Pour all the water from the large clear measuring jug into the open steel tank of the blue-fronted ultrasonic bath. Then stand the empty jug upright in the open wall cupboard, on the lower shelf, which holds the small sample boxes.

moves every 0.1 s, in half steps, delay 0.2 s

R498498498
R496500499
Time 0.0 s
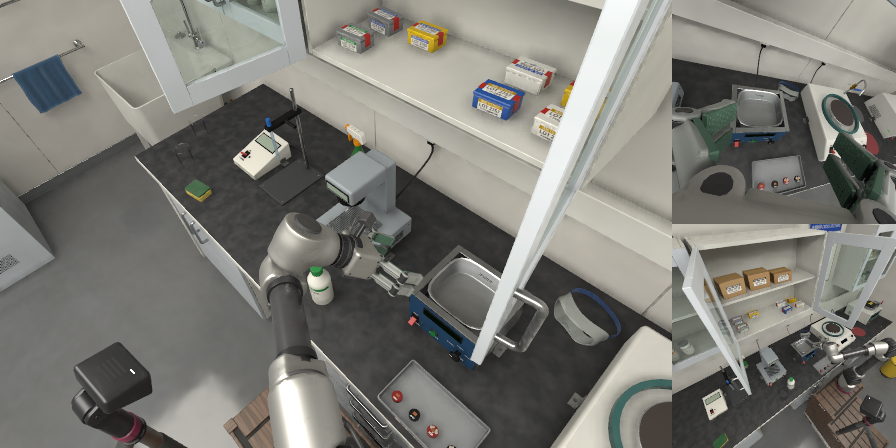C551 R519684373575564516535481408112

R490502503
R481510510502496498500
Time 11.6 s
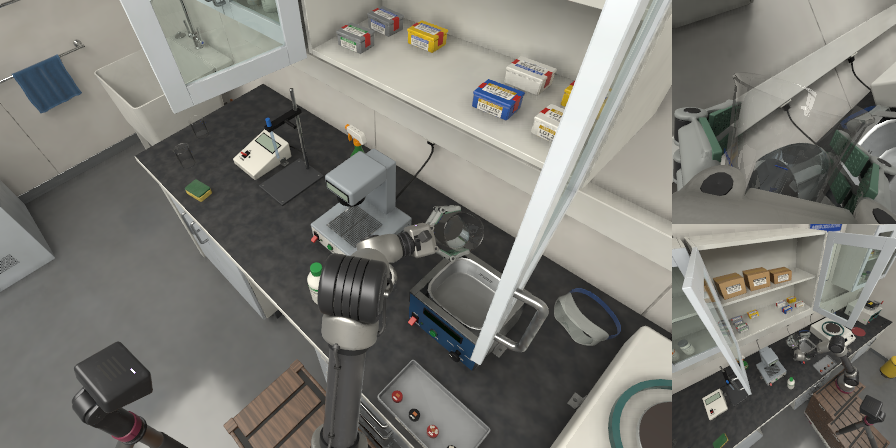C551 R565732429596506527514572432106

R501504492526498505500
R501504490528500506500
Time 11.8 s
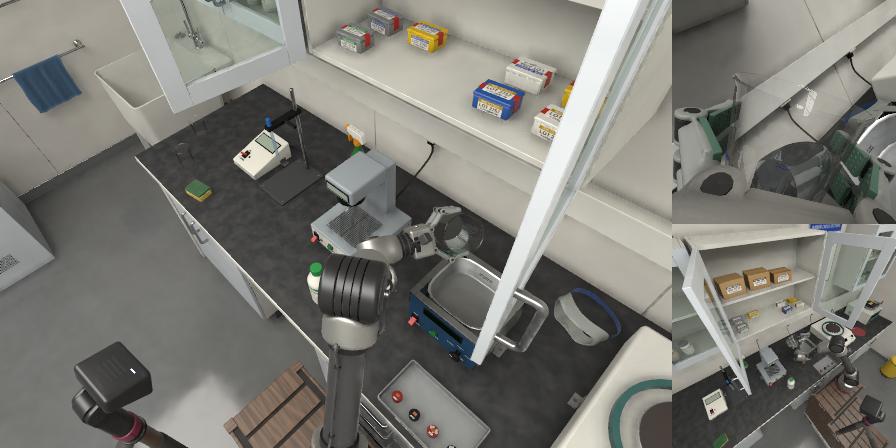C551 R565733428596506527513577437106

R501502490528500506500
R501500492526500505500
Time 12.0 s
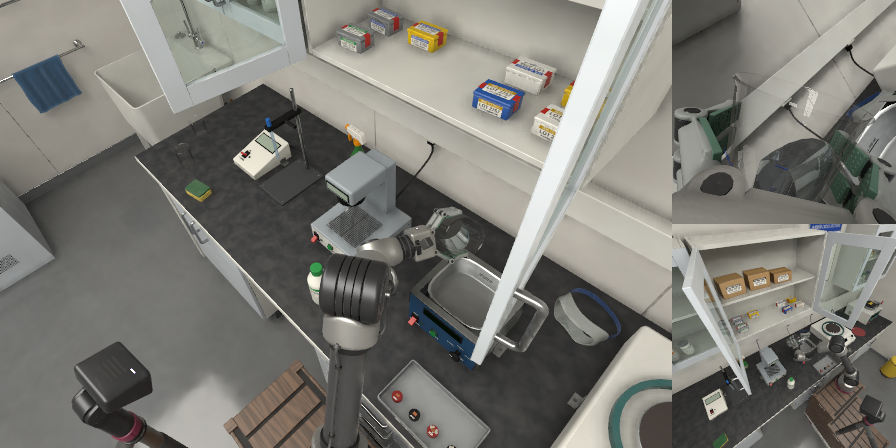C551 R565734428596505528512582445106

R501498490524500505500
R499496490522500505500
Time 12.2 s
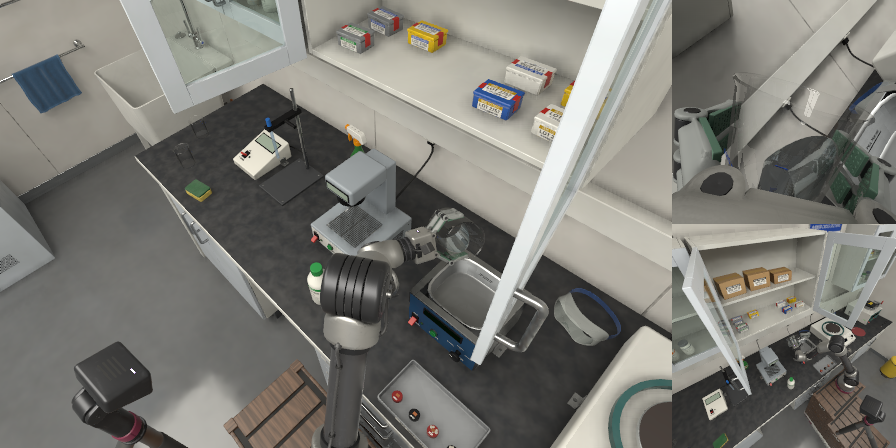C551 R566734427596504529510588453106

R499494490520500505500
R499494492518500504500
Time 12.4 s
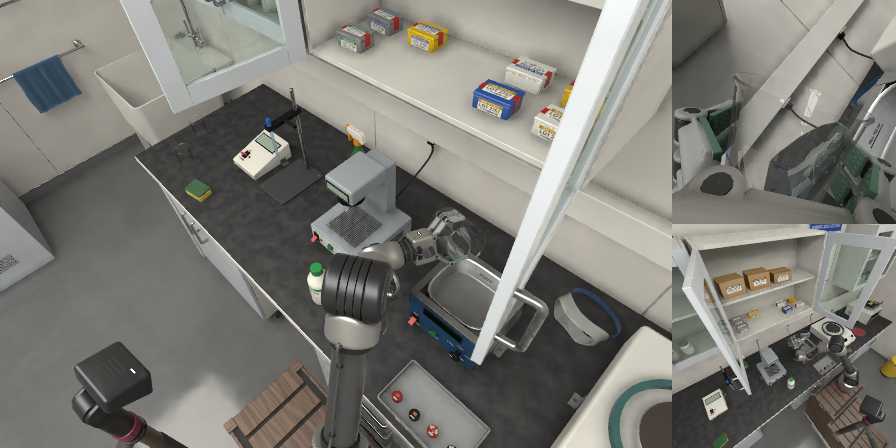C551 R566735426596503529509591460106

R501494492516500504500
R501492490516500504500
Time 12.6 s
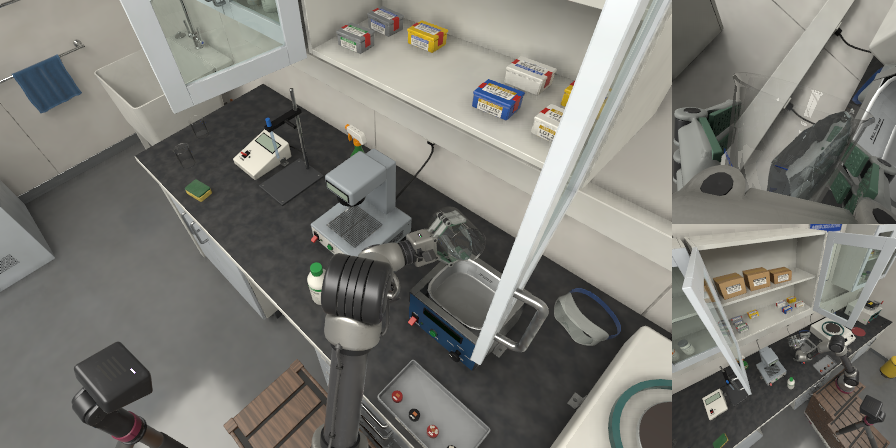C551 R566734425596503529507594467106

R501492490516500504500
R501494490516500504500
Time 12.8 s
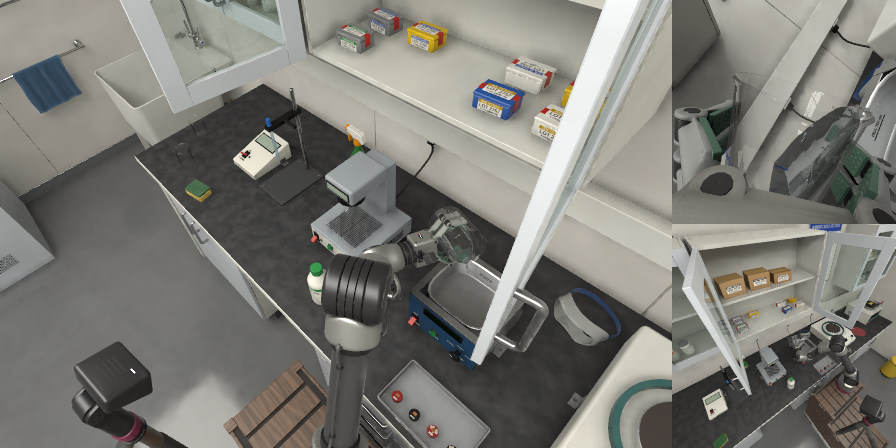C551 R566734425596503529506596472106

R501496490516500502500
R502496488518500502500
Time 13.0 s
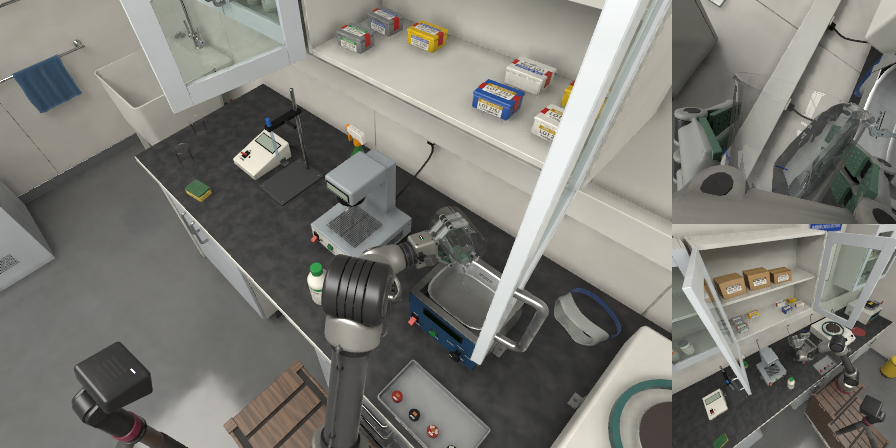C551 R566734424596502529505597477106

R500496488518500504500
R500496488516500504500
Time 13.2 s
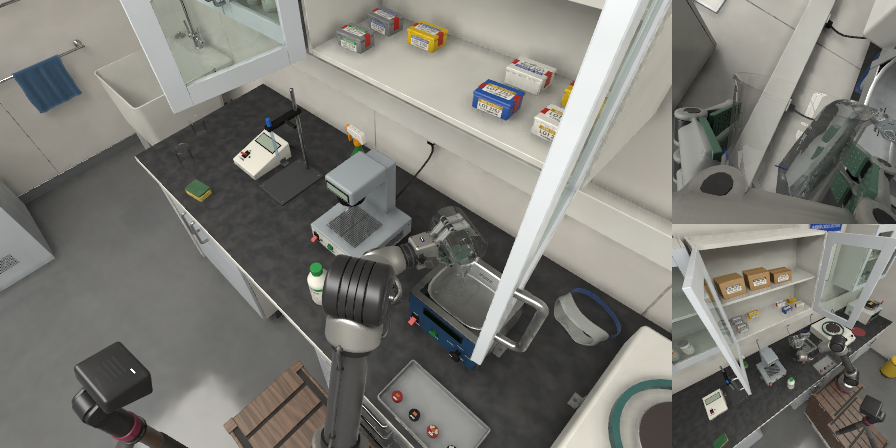C551 R566734423596501530504598483106

R502496488516500504500
R502496488516500504500
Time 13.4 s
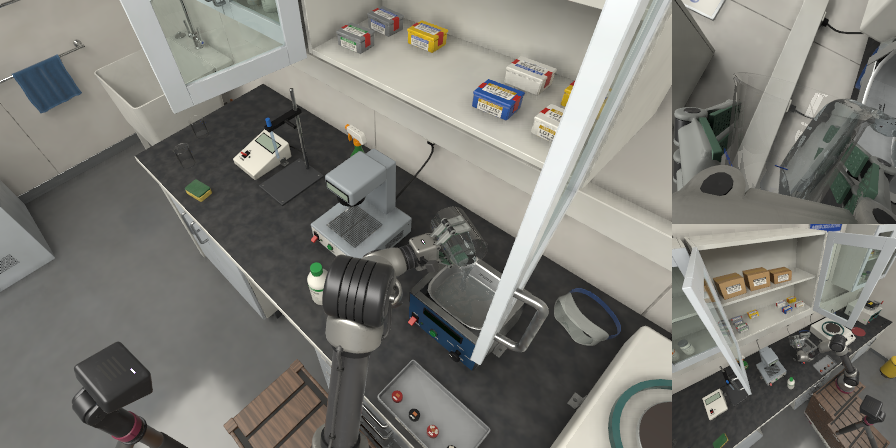C551 R567734422596501530502599489106

R502494488516500504500
R502494488516500504500
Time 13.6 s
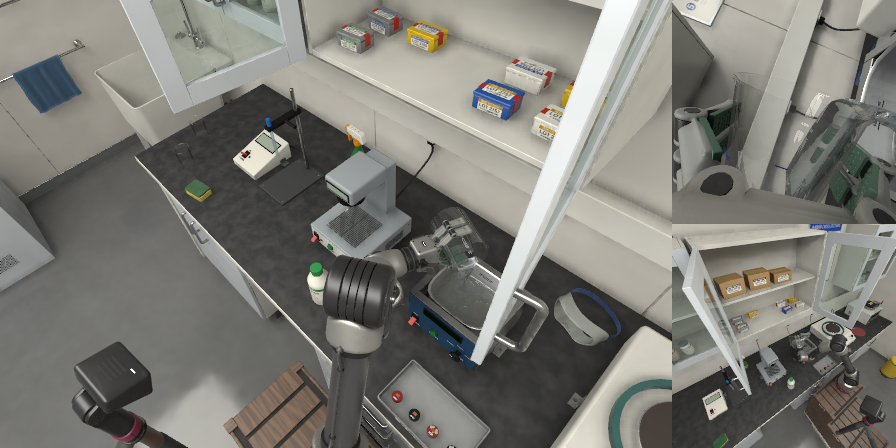C551 R567734421596501530501600494106

R502496488518500502500
R500496486518500502500
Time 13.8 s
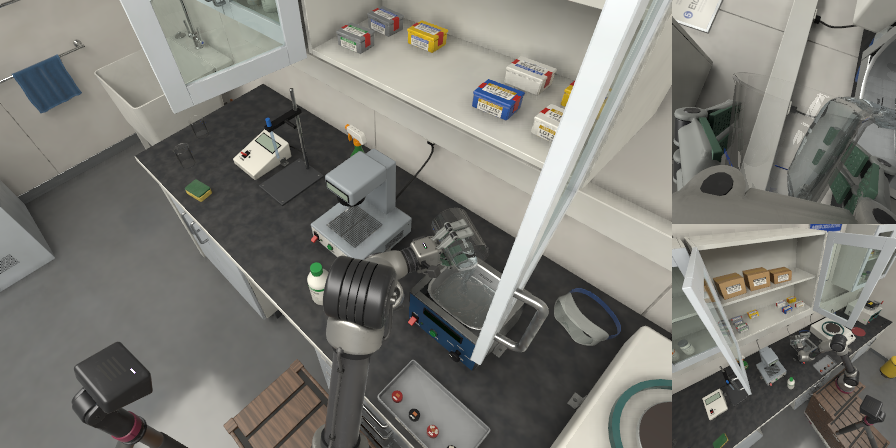C551 R567734420596500530500600500106

R502494484518500504500
R502492482520500505500
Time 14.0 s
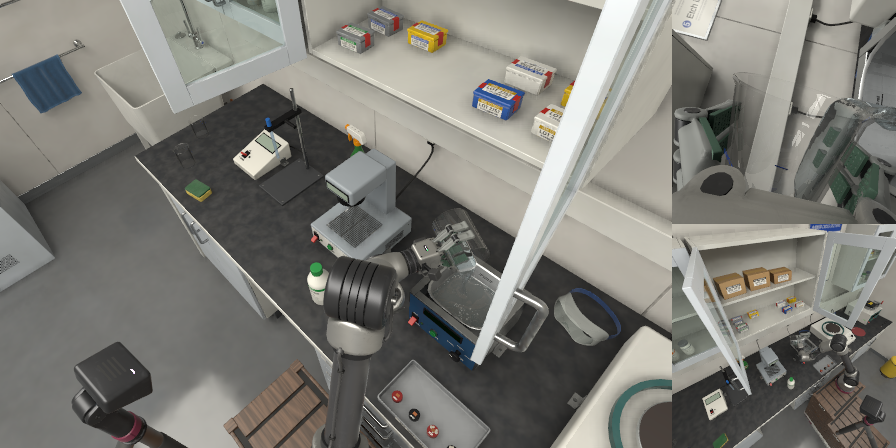C551 R567734419596499530499600507106

R505494480522500505500
R503494480522500505500
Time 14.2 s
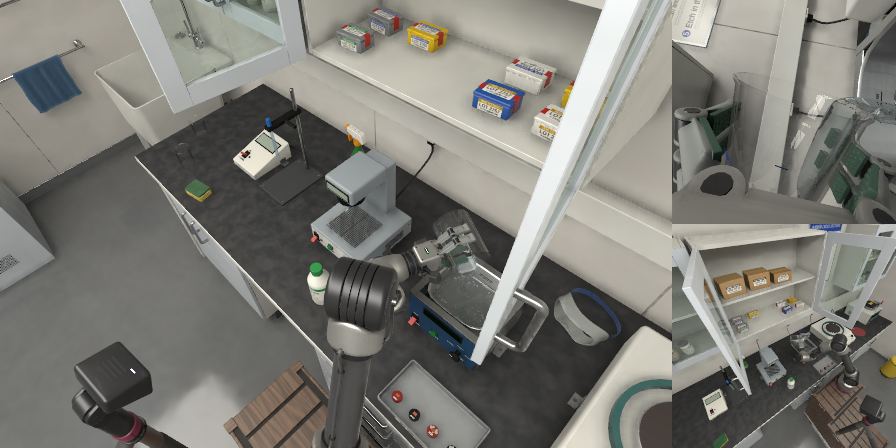C551 R568734417596499530497599513106

R502494482522500505500
R502492484518500504500
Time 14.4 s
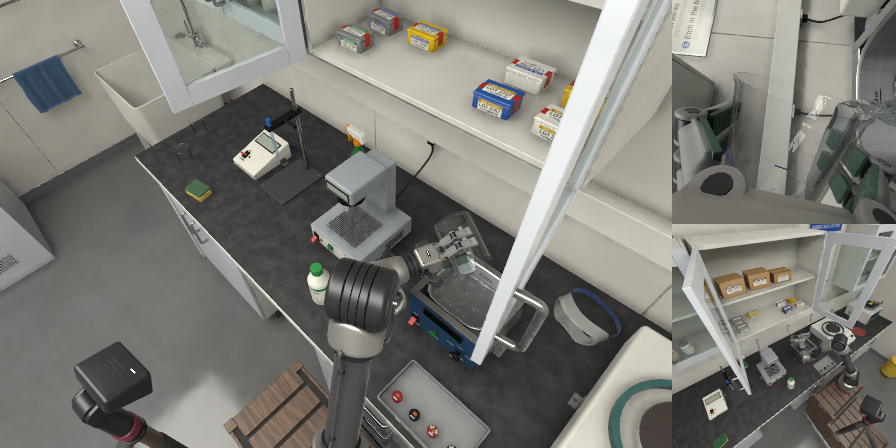C551 R568733415596498529496598521106

R502494486514500504500
R499494490510500501500
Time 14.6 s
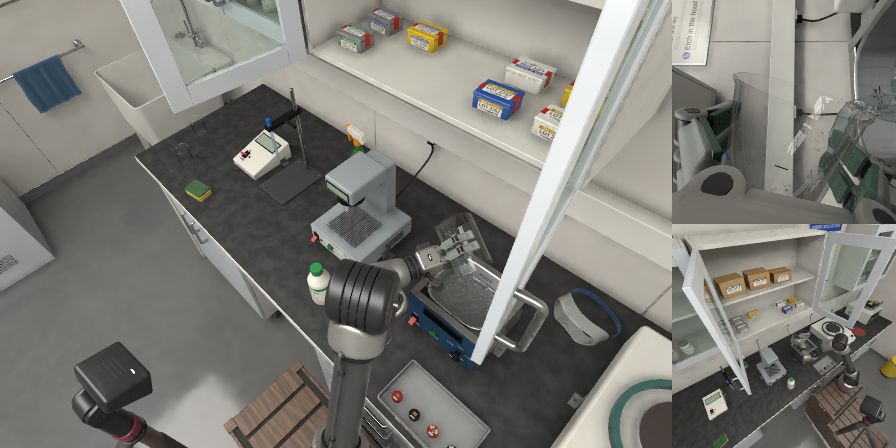C551 R568733414596497529494596528106

R499494494
hold
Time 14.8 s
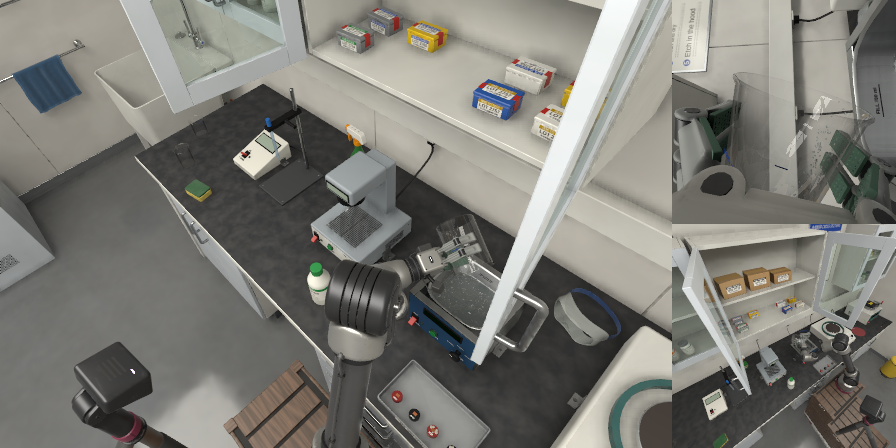C551 R569733412596497529493594532106

hold
hold
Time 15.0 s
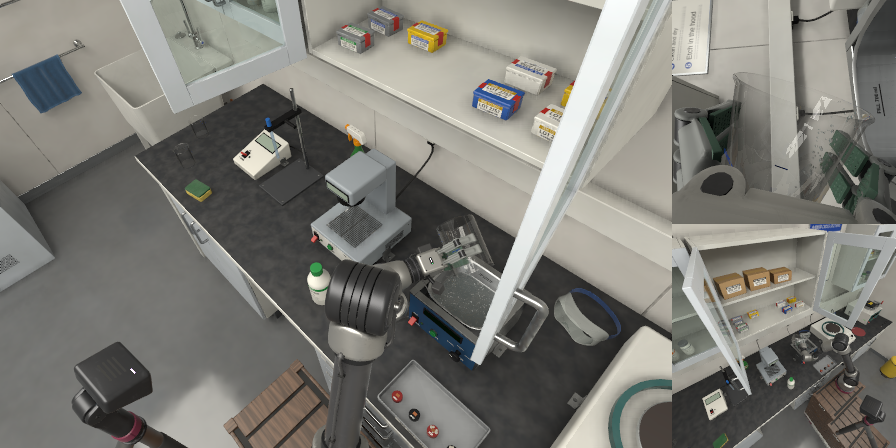C551 R569733412596497529493594533106

hold
R498498500
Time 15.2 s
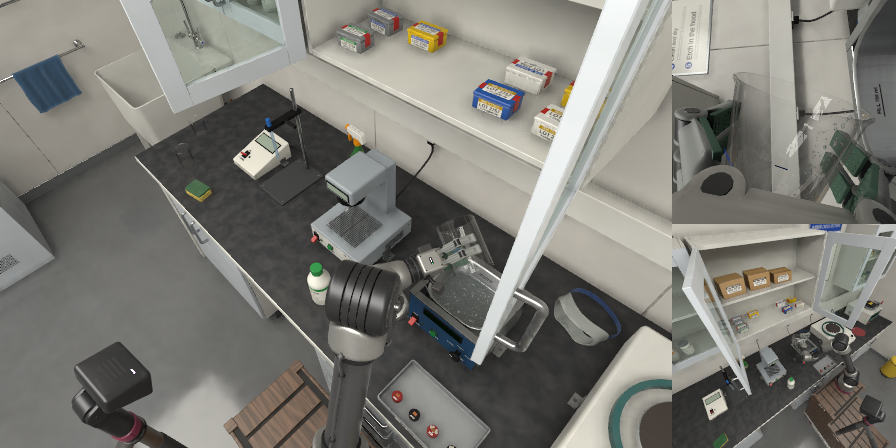C551 R569733412596497529493594533106

R498498504496500499500
R497498508490500499500
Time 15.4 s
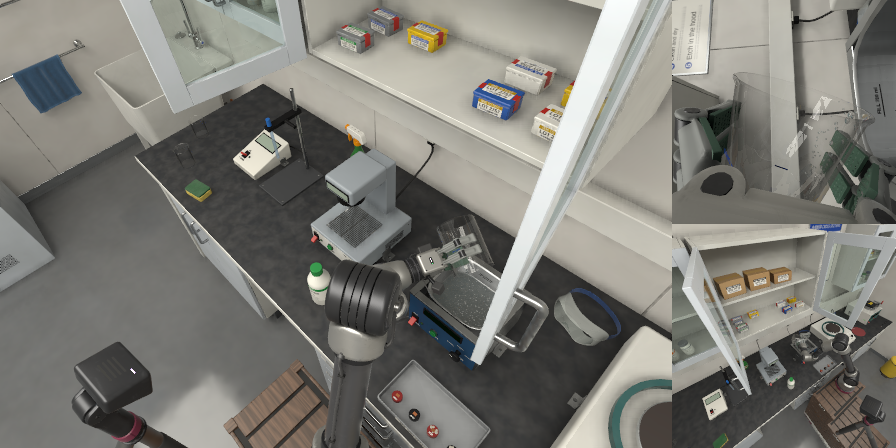C551 R569733412596497529493594533106

R496498512482500496500
R494498517476500495500
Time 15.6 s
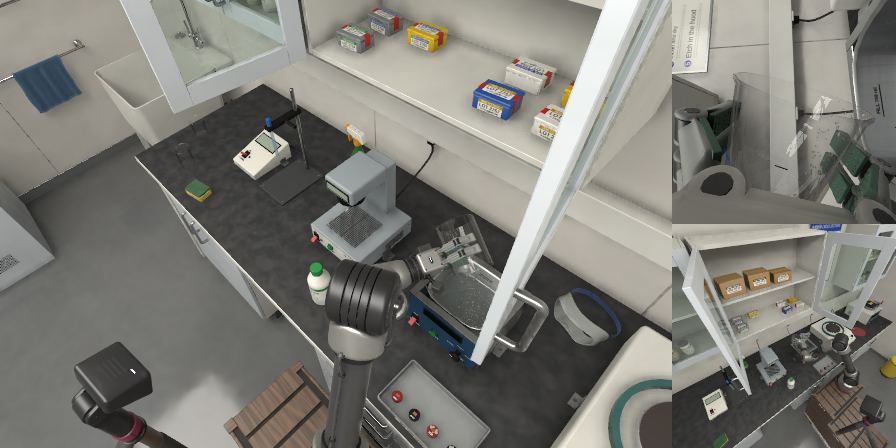C551 R569733413596497529494595531106

R493498523471500494500
R491496525467500492500
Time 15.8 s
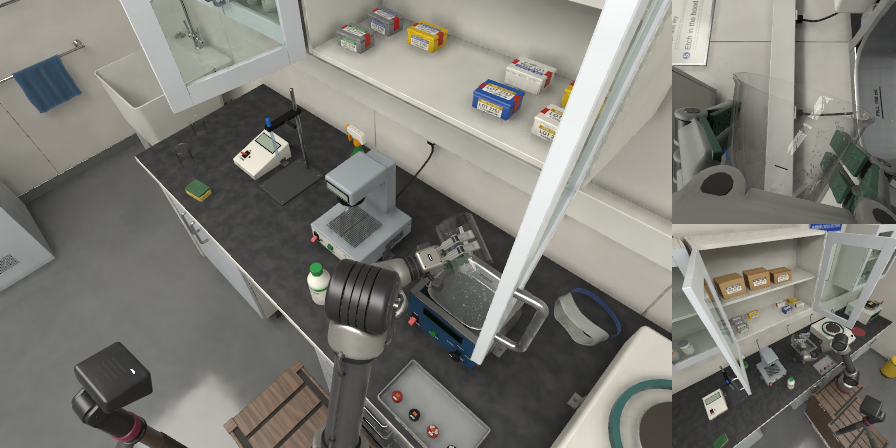C551 R568733414596498529495597524106

R489494525463500491500
R485482522463500489500
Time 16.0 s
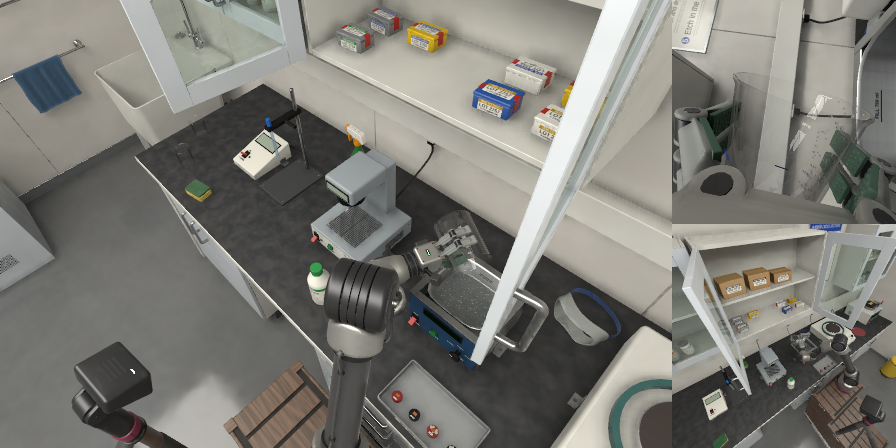C551 R568733417596499530497599512106

R481468522463498489500
R473452519465496489500
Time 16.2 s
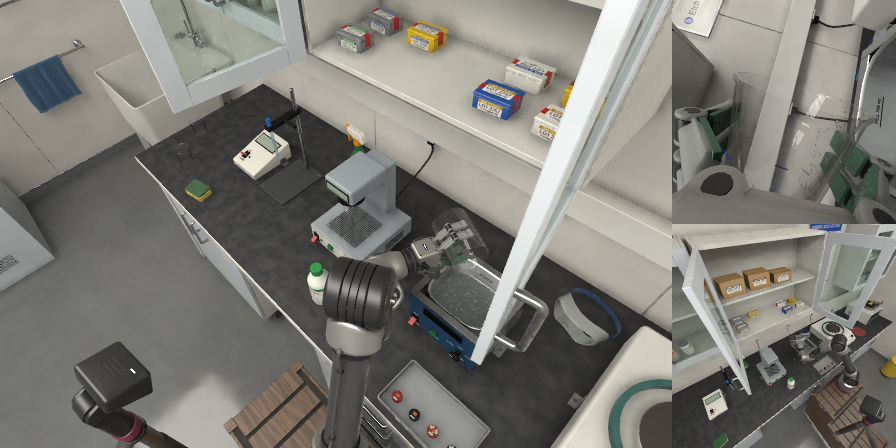C551 R567733420596500530500600498106

R467438518465496487500
R461424517465496487500
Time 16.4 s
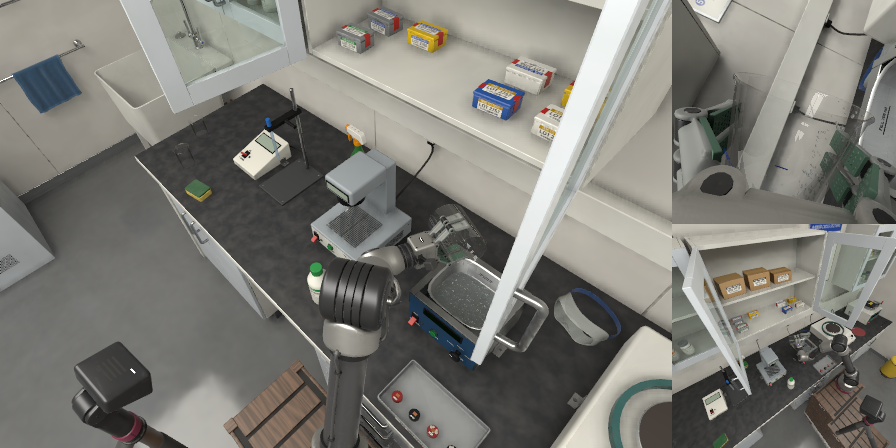C551 R565730422595500530504599485106

R459418517465494487500
R458414517466494485500
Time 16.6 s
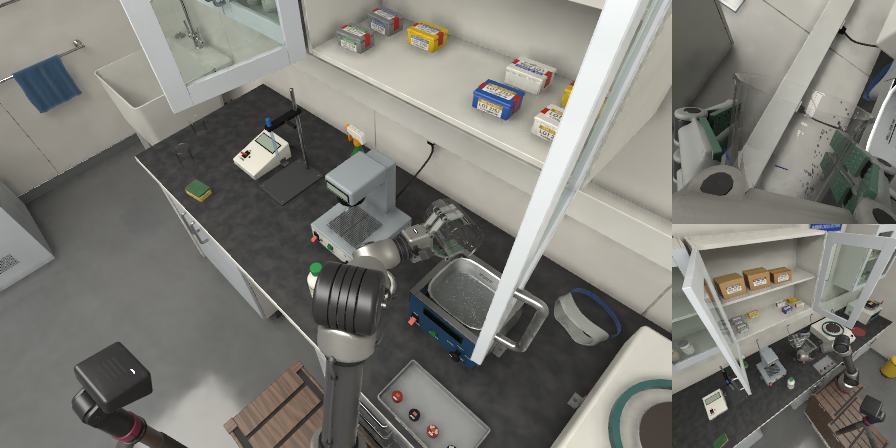C551 R561723424595500532509596472106

R458416517464494485500
R458418515464494485500
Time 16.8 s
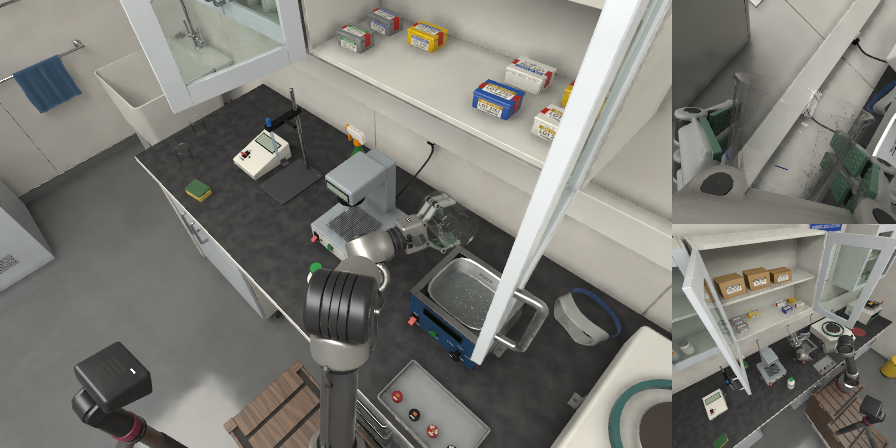C551 R557715426594501534514591460106

R460420513466492485500
R462424511466492485500
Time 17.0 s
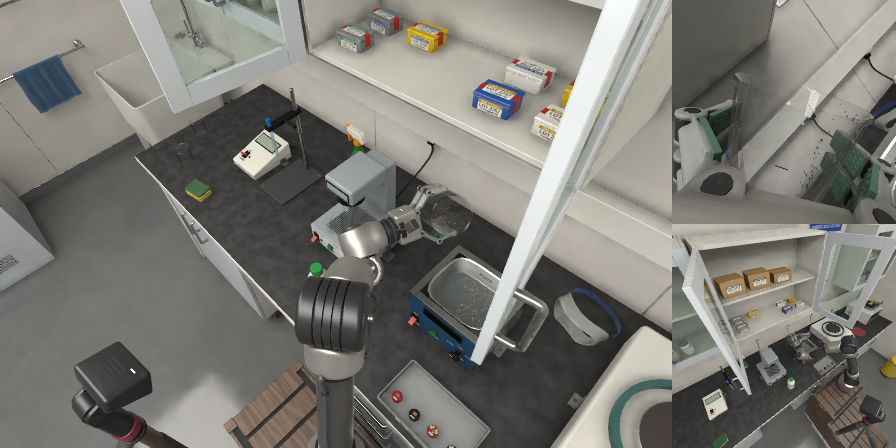C551 R553706429593501536519583448106

R462426513466492485500
R462428511466494485500
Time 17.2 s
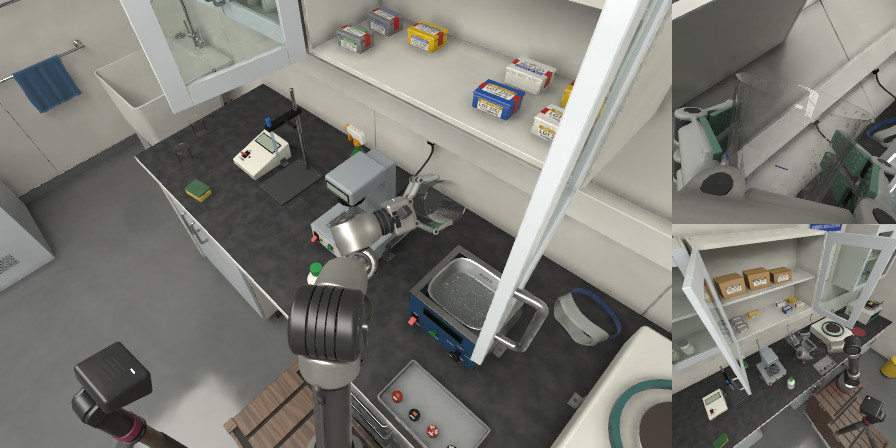C551 R549699430592501539525575439106

R464430512466492485500
R466430512466492485500
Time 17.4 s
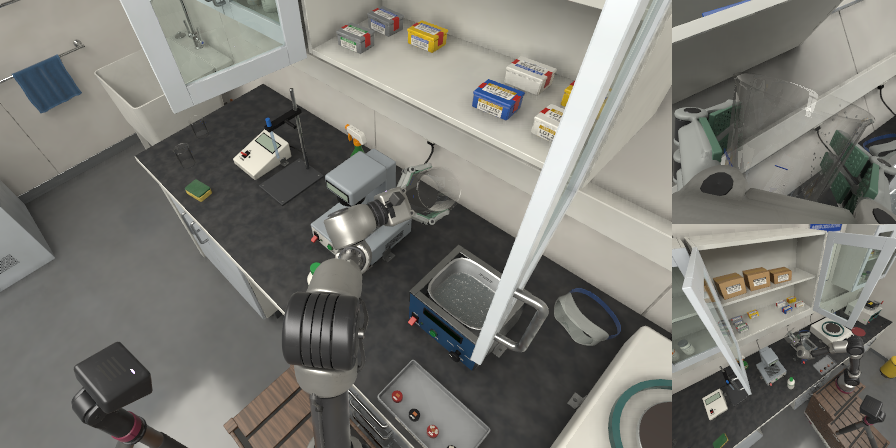C551 R545691432591501541530565430106

R466428512466492483500
R464428512466492483500
